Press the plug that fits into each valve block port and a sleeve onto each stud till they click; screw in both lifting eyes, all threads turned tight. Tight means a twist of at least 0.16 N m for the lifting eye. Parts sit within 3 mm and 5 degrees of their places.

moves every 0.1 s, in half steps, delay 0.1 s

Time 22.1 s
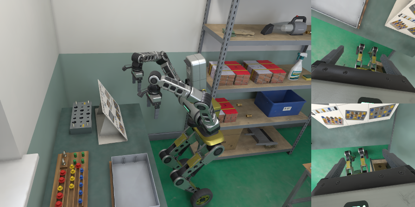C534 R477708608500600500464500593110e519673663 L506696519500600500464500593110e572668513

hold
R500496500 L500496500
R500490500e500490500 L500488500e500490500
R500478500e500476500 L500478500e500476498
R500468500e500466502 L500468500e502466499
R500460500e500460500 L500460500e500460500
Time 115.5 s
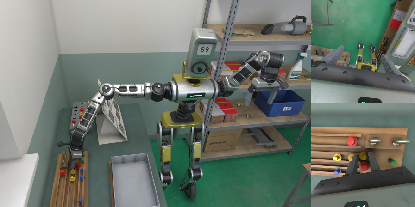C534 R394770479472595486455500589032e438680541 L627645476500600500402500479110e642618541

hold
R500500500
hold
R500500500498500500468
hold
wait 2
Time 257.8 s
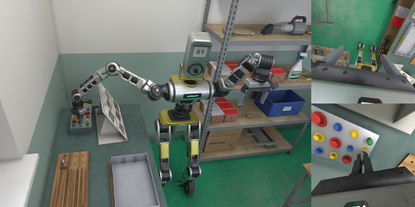C534 R386758563500600500573500432008e443661580 L624652488500600500402500479110e639626552

hold
hold
hold
hold
R500498498500494500500
R500498498500458500500
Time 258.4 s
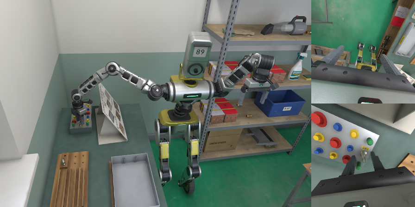C534 R386758563500600500573500432044e443661580 L624652488500600500402500479110e639626552

R500500500500420500500
R498500500500402500500
R498500500500400500500
R500500500500400500500
R500500500500400500500
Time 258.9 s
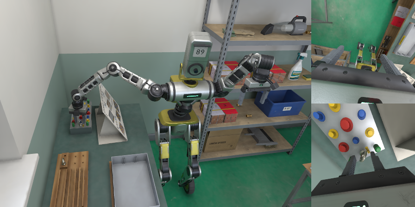C534 R386758562500600500600500494044e443665585 L624652488500600500402500479110e639626552

R500500500500400500500
R500500500500400500500
R500500500500400500500
R500500500500400500500
R500500500500400500500
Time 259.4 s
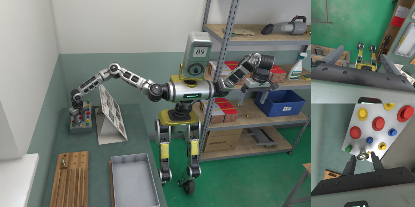C534 R386758563500600500555500584044e444670591 L624652488500600500402500479110e639626552

R500500500500398500500
R500500500500398500500
R500500500500406500500
R500500500500442500500
hold
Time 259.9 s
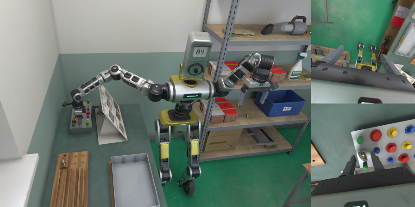C534 R386758563500600500469500595044e445675595 L624652488500600500402500479110e639626552

hold
hold
R500500500500500500460
R500500500500500500460
R500500500500500500474
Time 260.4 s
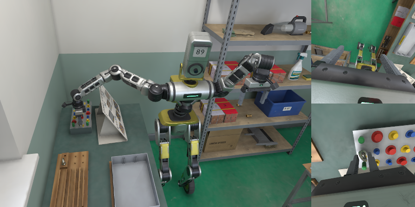C534 R386758562500600500466500594013e445675595 L624652488500600500402500479110e639626552

hold
R500500502500524500500e501490496
R500500502500564500500
R500500502502592500500
R500500502502600500500
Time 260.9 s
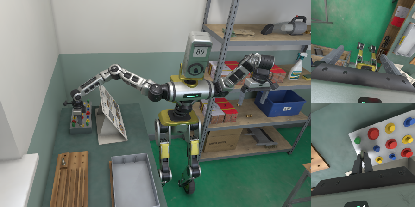C534 R386758562500600500497500600008e444674594 L624652488500600500402500479110e639626552

R500500502500600500500
R500500502500600500500
R500500502500602500500
R500500502500602500500e497476477
R500500502500600500500
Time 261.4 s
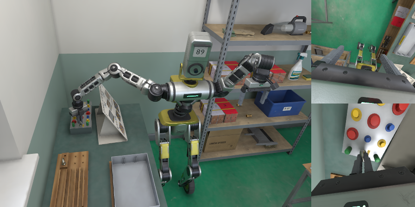C534 R386758562500600500574500568008e444669591 L624652488500600500402500479110e639626552

R500500502500600500500
R500500502500602500500
R500500502500602500500
R501500502500602498500
R501500502500600498500
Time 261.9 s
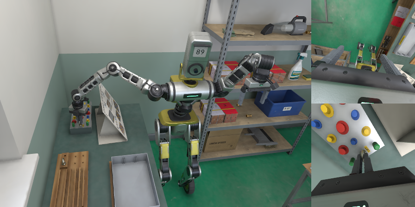C534 R386758562500600500595500470008e443664584 L624652488500600500402500479110e639626552

R501500502502578500500
R501500502502538500500
hold
hold
R501500502500500498536
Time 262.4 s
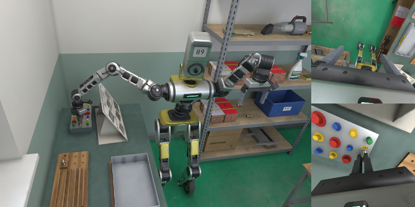C534 R386758562499600500572500431008e443662580 L624652488500600500402500479110e639626552

hold
R500500500500498500500
hold
R500500500500492500500
R500500500500456500500
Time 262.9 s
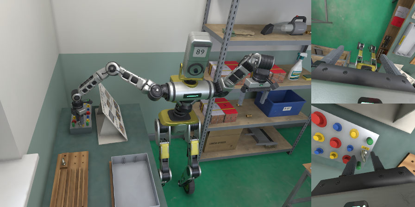C534 R386758563500600500572500431044e443662580 L624652488500600500402500479110e639626552

R500500500500416500500
R500500498500398500500
R500498500500394500500
R500500500500394500500
R500500500500394500500
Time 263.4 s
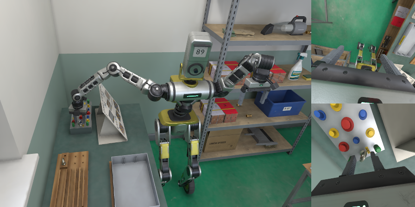C534 R386758563500600500600500507044e443665586 L624652488500600500402500479110e639626552

R500500500500394500500
R500500500500396500500
R502500500500396500500
R500500500500394500500e502512511
R500500500500394500500
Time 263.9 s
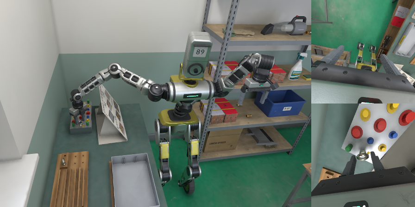C534 R386758563500600500557500582044e444671592 L624652488500600500402500479110e639626552

R500500498500394500500
R500500500500394500500
R500500500500396500500
R500500500502396500500
R500500500502394500500
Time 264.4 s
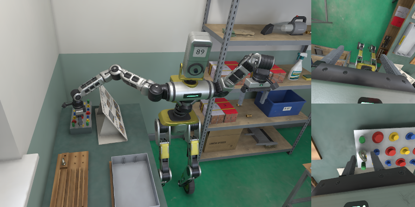C534 R386758563500600500461500592044e445675595 L624652488500600500402500479110e639626552

R500500500500394500500
R500500500500394500500
R500500500500394500500
R500500500500394500500
R500500500500396500500
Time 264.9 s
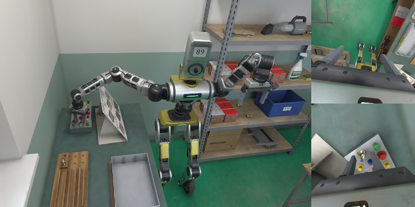C534 R386758563500600500400500507044e445679598 L624652488500600500402500479110e639626552

R500500500500396500500
R500500502500394500500
R500500500500394500500
R500500500500394500500
R500500500500394500500
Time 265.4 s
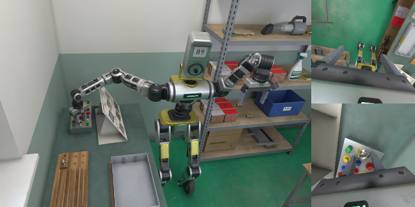C534 R386758563500600500440500420044e446683599 L624652488500600500402500479110e639626552

R498500500500394500500
R500500500500402500500
R500502500500440500500
R500502500500478502500
hold
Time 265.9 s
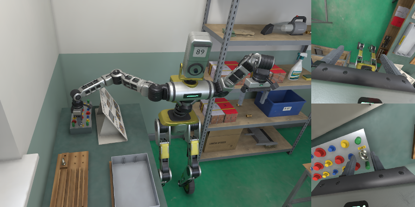C534 R386758563500600500513500401044e446685600 L624652488500600500402500479110e639626552

hold
R500498500500502498460
R500500500500502498460
R500500500500500500468
hold
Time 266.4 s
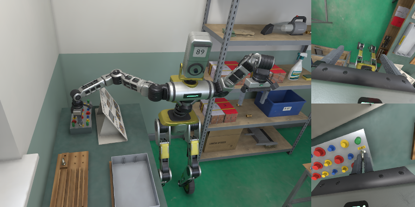C534 R386758562501600500513500401008e446685599 L624652488500600500402500479110e639626552

R500500502500508500500
R500500502500544500500
R500500500500584500500e500488498
R500500502500602500500
R500500502500604500500
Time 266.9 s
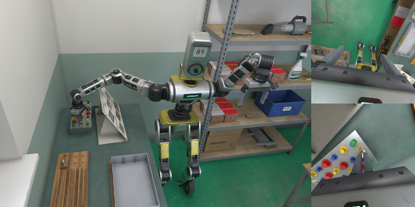C534 R386758562500600500471500404008e446684599 L624652488500600500402500479110e639626552

R500500502502604500500
R500500502502604500500
R500500502500606500500
R500500502500606500500
R500500502500604500500e496482491
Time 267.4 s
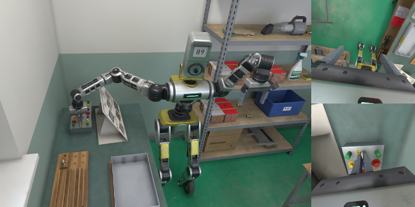C534 R386758562500600500404500472008e445682598 L624652488500600500402500479110e639626552

R500500502500604500500
R500500502500606500500
R500500502500606500500
R500500502500604500500
R501500502500604500500
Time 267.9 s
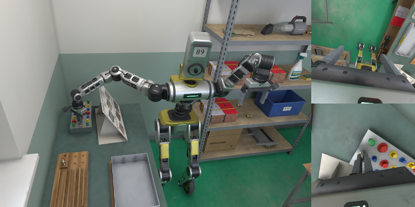C534 R386758562500600500424500565008e445678597 L624652488500600500402500479110e639626552

R501500502500606500500
R501500502500606498500
R501500502500604498500
R501498502500604500500
R501498502500604500500
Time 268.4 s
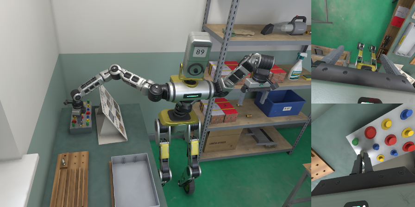C534 R386758562500600500512500599008e444674594 L624652488500600500402500479110e639626552

R502498500500606498500e496478481
R502498500500606498500
R502498500500604500500
R500498500500604500500
R500498500500604500500
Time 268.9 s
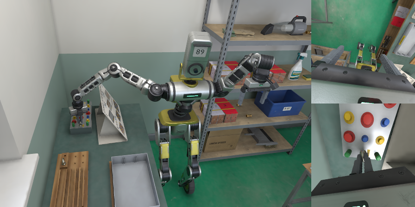C534 R386758562500600500590500544008e444668590 L624652488500600500402500479110e639626552

R500498500500606500500
R500498500500606500500
R500498500500604500500
R500498500500596500500e499480471
R500498502500560500500
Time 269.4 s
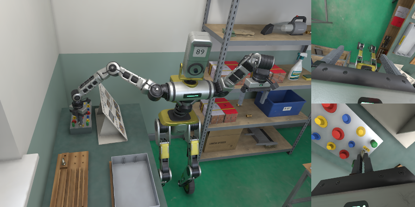C534 R386758562500600500586500449008e443664584 L624652488500600500402500479110e639626552

R500498502500522500500
hold
hold
R500498500500500500536
hold
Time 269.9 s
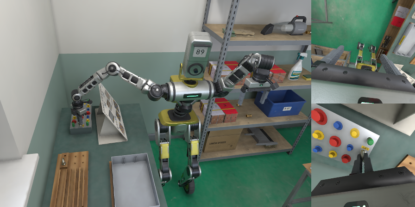C534 R386758563500600500576500435013e443662581 L624652488500600500402500479110e639626552

hold
hold
R500500500500492500500
R500500500500458500500
R500500500500420500500
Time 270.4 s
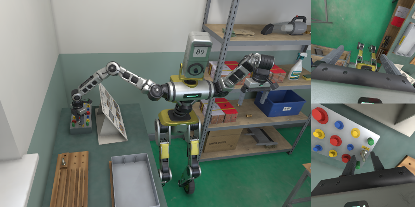C534 R386758563500600500580500440044e443662582 L624652488500600500402500479110e639626552

R500500500500402500500
R500500500500400500500
R502500500500400500500
R500500500500400500500
R500500500500400500500
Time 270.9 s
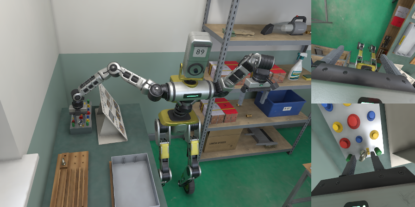C534 R386758563500600500599500517044e444667588 L624652488500600500402500479110e639626552

R500500500500400500500
R500500500500398500500
R500500500500398500500
R500500500500400500500
R500502500502400500500
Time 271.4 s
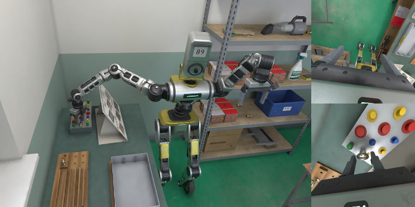C534 R386758563500600500534500594044e444672593 L624652488500600500402500479110e639626552

R500502500500400500500
R500500500500408500500e501510506
R500498500500442500500
hold
R500500500500498500500
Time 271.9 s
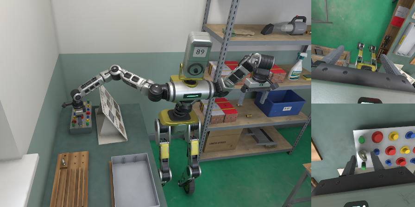C534 R386758563500600500462500593044e445675595 L624652488500600500402500479110e639626552

hold
R500500500500500500460
R500500500500500500460
R500500500500500500474
hold
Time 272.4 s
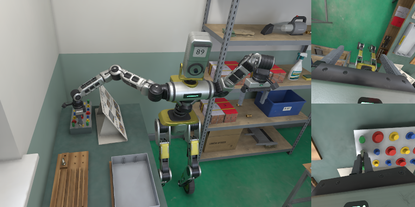C534 R386758562500600500462500593008e445675595 L624652488500600500402500479110e639626552

R500500500500508500500
R500500500500544500500
R500500500500582500500
R500500502500598500500
R500500502500602500500
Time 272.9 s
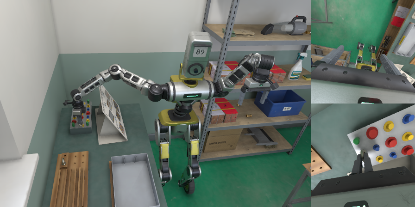C534 R386758562500600500503500600008e444674594 L624652488500600500402500479110e639626552

R500500502502602500500
R500500502502602500500
R500500502500602500500
R500500502500602500500e497478479
R500500502500602500500
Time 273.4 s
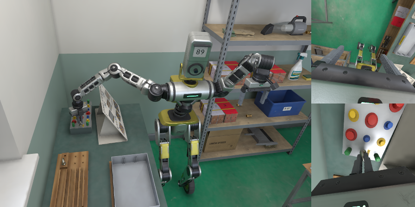C534 R386758562500600500584500555008e444670591 L624652488500600500402500479110e639626552

R500500502500604500500
R500500502500604500500
R500500502500602500500
R501500502500602500500
R501500502500596500500
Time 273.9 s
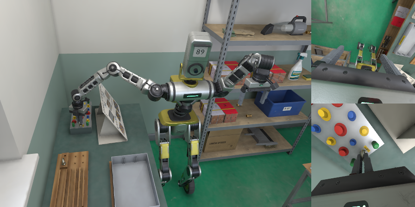C534 R386758562500600500592500462008e443664585 L624652488500600500402500479110e639626552

R501500502500560498500
hold
hold
hold
R501500502502500500536
hold
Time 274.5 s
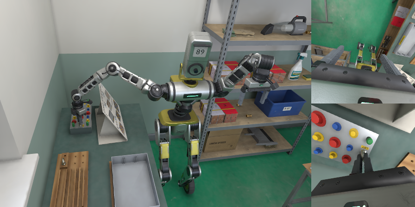C534 R386758562500600500573500431008e443663582 L624652488500600500402500479110e639626552

hold
hold
R500500500500474500500
R500500500500432500500
R500498498498404500500
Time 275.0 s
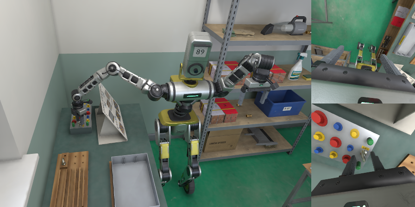C534 R386758563500600501577501437044e443663582 L624652488500600500402500479110e639626552

R500500498500396498500
R500500500500394500500
R500500500500394500500
R500500500500394500500
R500500500500394500500e501514513
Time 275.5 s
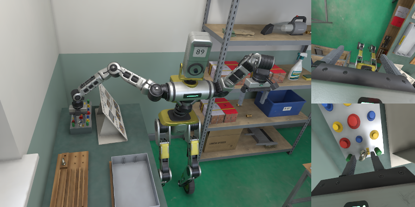C534 R386758563500600500596500527044e444668589 L624652488500600500402500479110e639626552

R500500502500394500500
R500500500500394500500
R500500500500396500500
R500500500500396500500
R500500500500394500500
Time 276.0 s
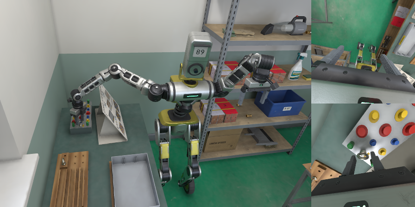C534 R386758563500600500529500596044e444672593 L624652488500600500402500479110e639626552

R500500500500394500500
R500500500500394500500
R500500500500394500500
R500500500500394500500
R500500500502394500500
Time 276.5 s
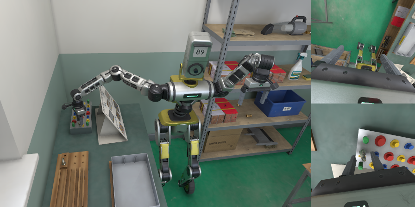C534 R386758563500600500435500576044e445677597 L624652488500600500402500479110e639626552

R500500500502394500500
R500500498500394500500
R500500500500394500500
R500502500500394500500
R500500500500394500500
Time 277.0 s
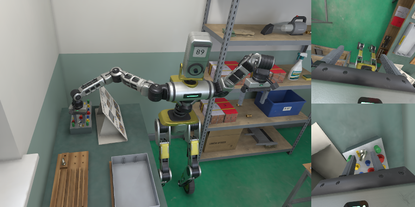C534 R386758563500600500401500485044e445681598 L624652488500600500402500479110e639626552

R500500500500394500500
R500500500500394500500
R500500500500394500500
R500500500500394500500
R500500500500394500500
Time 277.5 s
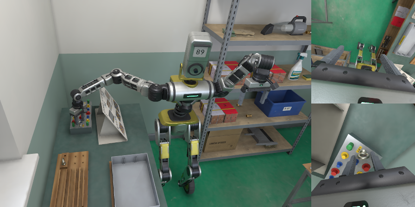C534 R386758563500600500459500409044e446684599 L624652488500600500402500479110e639626552

R500500500500418500500
R500500500500462500500
hold
R500500500500500500500
hold
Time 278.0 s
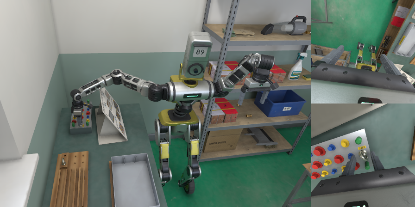C534 R386758563500600500515500401044e446686600 L624652488500600500402500479110e639626552

R500500500500500500460
R500500500500500500460
R500500500500500500471
hold
hold
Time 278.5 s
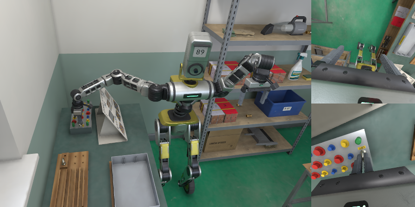C534 R386758562500600500515500401008e446686600 L624652488500600500402500479110e639626552

hold
R500500502500524500500e499492498
R500500502500566500500
R500500502500596500500
R500500502500604500500
R500500502500606500500
